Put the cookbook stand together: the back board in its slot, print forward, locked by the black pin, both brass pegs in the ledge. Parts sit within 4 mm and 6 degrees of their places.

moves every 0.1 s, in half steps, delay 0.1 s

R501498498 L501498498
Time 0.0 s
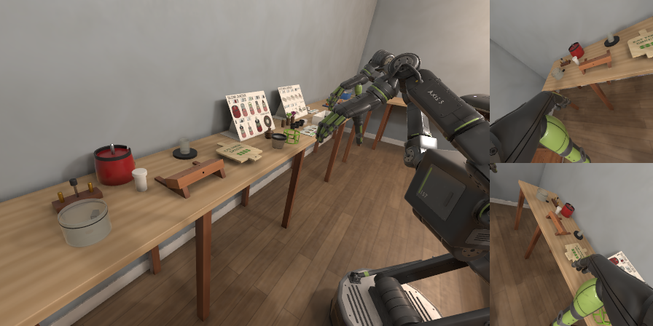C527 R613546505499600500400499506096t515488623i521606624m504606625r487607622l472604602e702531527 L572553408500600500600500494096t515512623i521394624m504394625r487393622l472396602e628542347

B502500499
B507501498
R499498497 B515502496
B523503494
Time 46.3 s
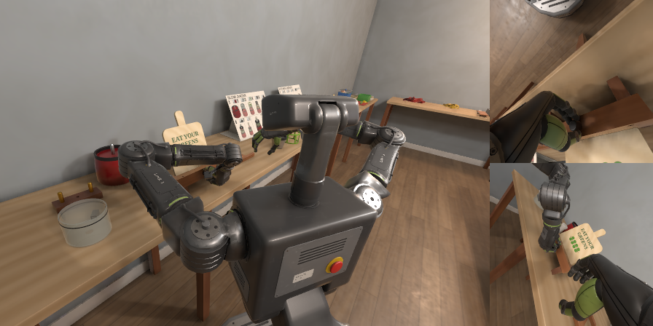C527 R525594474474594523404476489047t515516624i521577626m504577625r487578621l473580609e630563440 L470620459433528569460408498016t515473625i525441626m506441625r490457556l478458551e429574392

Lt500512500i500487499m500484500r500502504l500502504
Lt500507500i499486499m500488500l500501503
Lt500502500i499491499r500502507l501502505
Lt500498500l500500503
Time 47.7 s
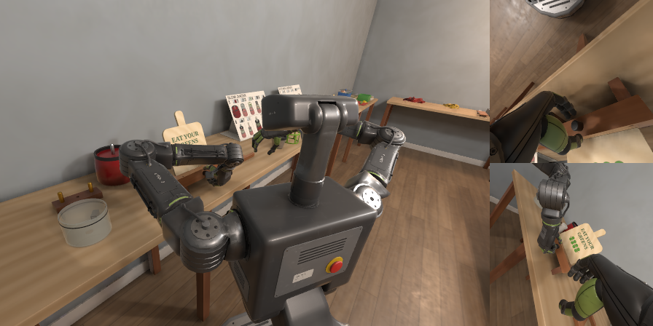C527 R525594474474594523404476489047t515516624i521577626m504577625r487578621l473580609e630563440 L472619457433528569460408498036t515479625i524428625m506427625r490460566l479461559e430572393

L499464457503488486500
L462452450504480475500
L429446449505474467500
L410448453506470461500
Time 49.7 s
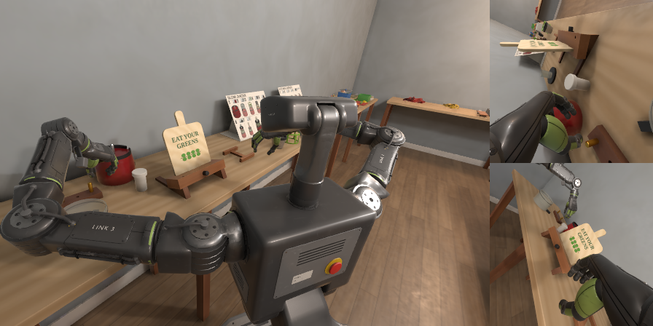C527 R525594474474594524403476489047t515516624i521577626m504577625r487578621l473580609e629563440 L376609428466591523434495425036t515479625i524428625m506427625r490460566l479461560e405585338

L462508497503492490500
L472504497501494494500
L487500498
L498498499500498500500
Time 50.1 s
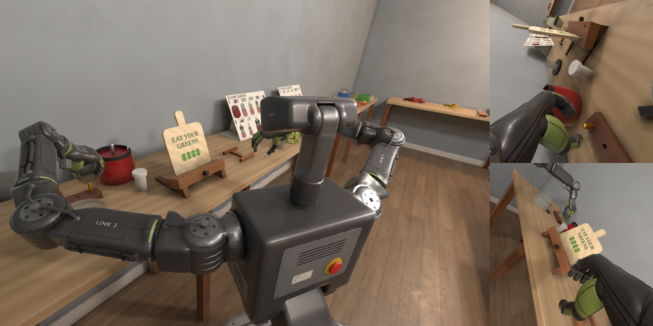C527 R525594474474594524403476489047t515516624i521577626m504577625r487578621l473580609e629563440 L367611427472594522439500421036t515479625i524428625m506427625r490460566l479461560e405585342

hold
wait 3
L503496499
L504494500
hold
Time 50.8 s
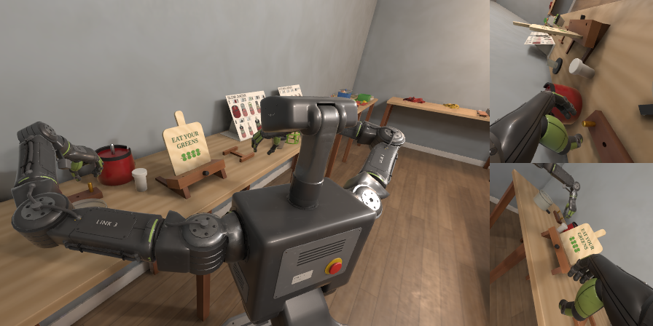C527 R525594474474594524403476489047t515516624i521577626m504577625r487578621l473580609e629563440 L367611428472593522439500421036t515479625i524428625m506427625r490460566l479461560e405585341

hold
hold
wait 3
L503508499t500494500i500504500m500505500
L503520499
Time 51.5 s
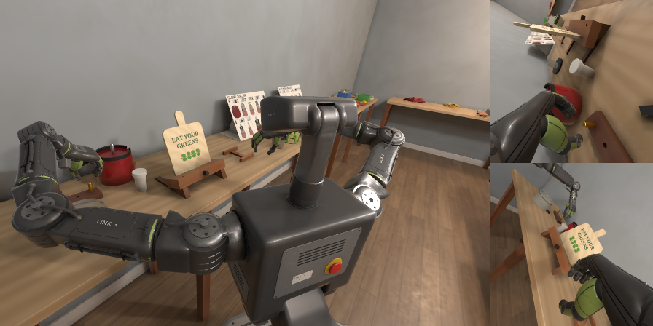C527 R525594474474594524403476489047t515516624i521577626m504577625r487578621l473580609e629563440 L368612428472593522439500421034t515478625i524429625m506429625r490460566l479461560e405585341

L501526498t500494500i500504500m500505500
L501526498t500495500i500504500m500505500
L503522499t500495500i500504500m500505500
L504518500t500495500i500504500m500505500
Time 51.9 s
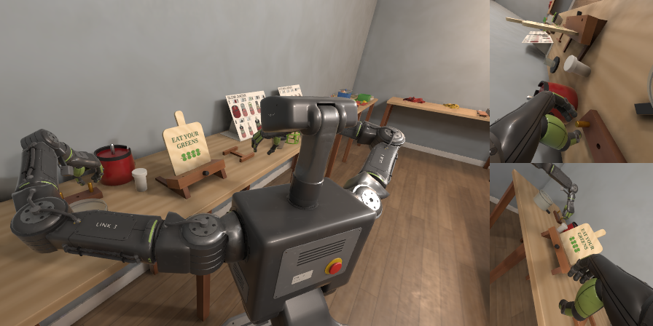C527 R525594474474594524403476489047t515516624i521577626m504577625r487578621l473580609e629563440 L368618428472593522439500421020t515470625i524435625m506436625r490460566l479461560e405588340

L503514499t500495500i500504500m500505500
L503510499t500495500i500504500m500505500
Lt500495500i500505500m500505500
Lt500495500i500505500m500505500
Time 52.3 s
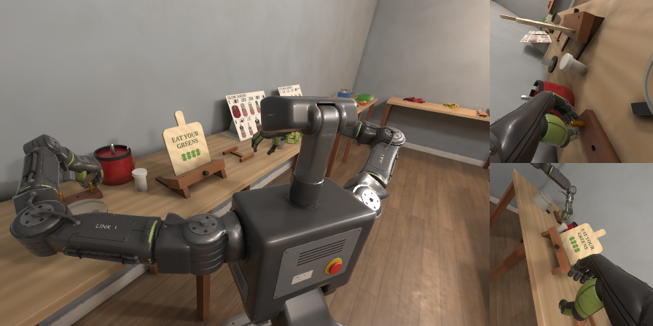C527 R525594474474594524403476489047t515516624i521577626m504577625r487578621l473580609e629563440 L368621428472593522439500421009t515465625i524440625m506442625r490460566l479461560e405589339

L501496498t500498500i500505500m500505500
Lt500497498i500501499m500501499
Lt501491497i499502499m500502498r500500499l500500499
Lt501487495i499503498m500503497r500500497l500500497
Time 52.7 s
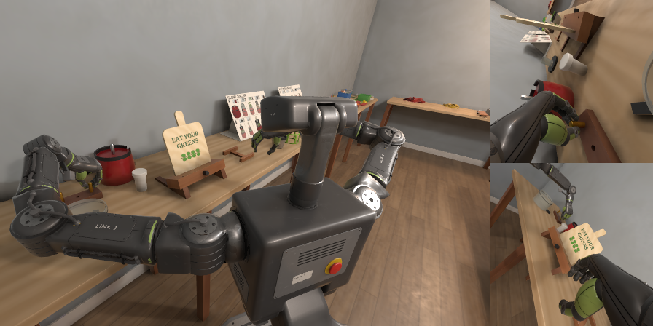C527 R525594474474594524403476489047t515516624i521577626m504577625r487578621l473580609e629563440 L368621428472593522439500421006t515464624i524441625m506443625r490460566l479461559e405589339

Lt501487496i499505498m500505498l501500497
Lt501489497i499506498r500500497
Lr500500497l501499497
Li498507498
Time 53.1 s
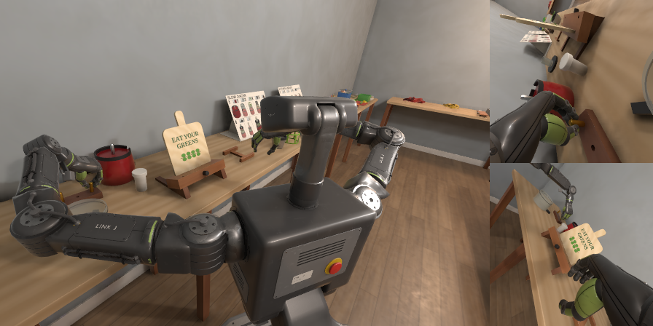C527 R525594474474594524403476489047t515516624i521577626m504577625r487578621l473580609e629563440 L368621428472593522439500421004t516462624i524441625m507444625r490460562l479461556e405589339

Lr500500497l500500498
Lr500500497l500500498
hold
L503486499
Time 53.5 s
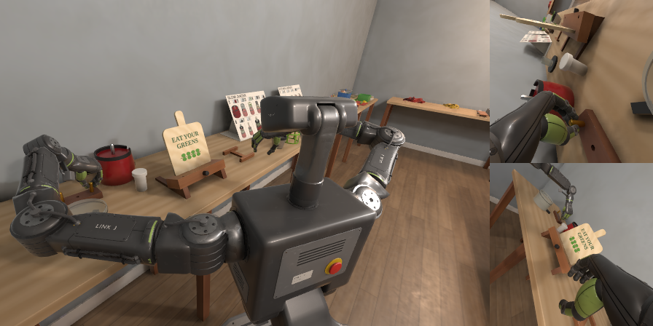C527 R525594474474594524403476489047t515516624i521577626m504577625r487578621l473580609e629563440 L368621428472593522439500421004t515462624i524441625m507444625r491460558l479460553e405589339

L503476499r499499498l500499499
L504464497
L504456497
L506450501r500498499l500499499
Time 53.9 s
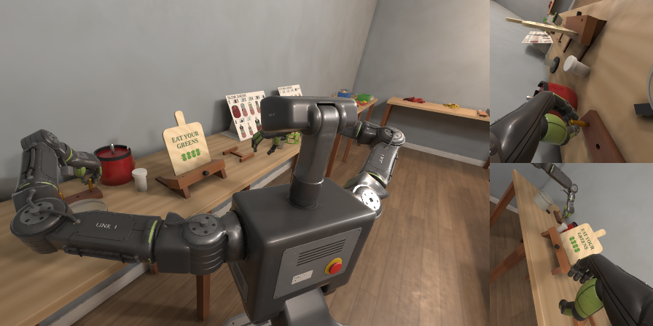C527 R525594474474594524403476489047t515516624i521577626m504577625r487578621l473580609e629563440 L368614427472593522439500421004t515462624i523441625m507444625r490459557l479459552e405587340

L515450501e500476504
L541448503498500499500e501480494
L573450505497502496500e501486485
L598462509496502494500
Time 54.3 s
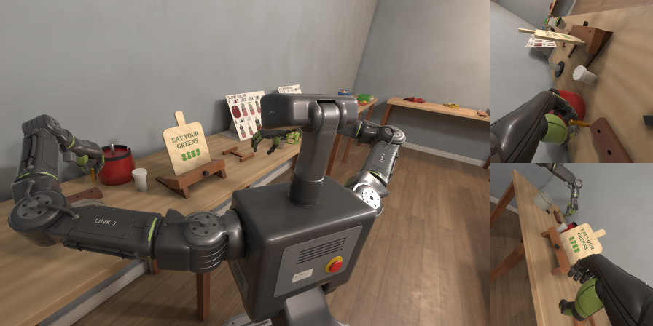C527 R525594474474594523403476489047t515516624i521577626m504577625r487578621l473580609e630562440 L376604428473594521439500421004t515462624i523441625m507444625r490457556l478458551e405583340

L613468511496502494500
L617476511495504493500
L618476514496504491500
L616478518496504491500
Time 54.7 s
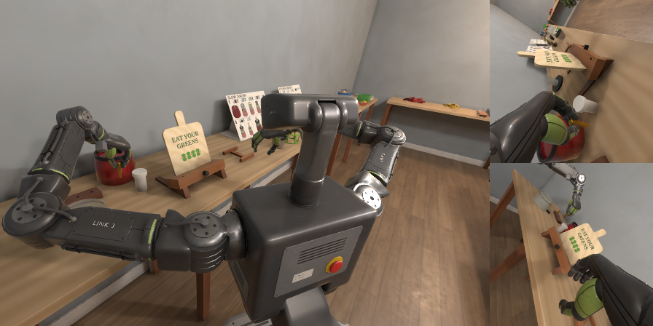C527 R525594474474594523403476489047t515516624i521577626m504577625r487578621l473580609e630562440 L401599431479596518437501423004t515462624i523441625m507444625r490457556l478458551e405582338

L616478522496504491500e503484526
L615480530494504490500e505478538
L614482536494504490500
L610484544494504490500t500490497
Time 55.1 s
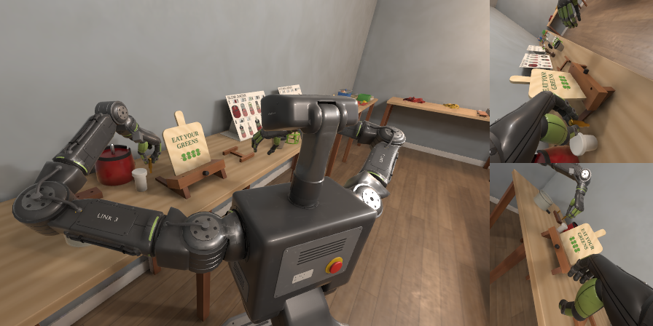C527 R525594474474594524403476489047t515516624i521577626m504577625r487578621l473580609e630563440 L427595437485598514435501424004t515462624i523441625m507444625r490457556l478458551e406578347

L605488550494504490500
L602490560494504490500
L597492566494504490500e530478584
L590496576495504488500e538478586
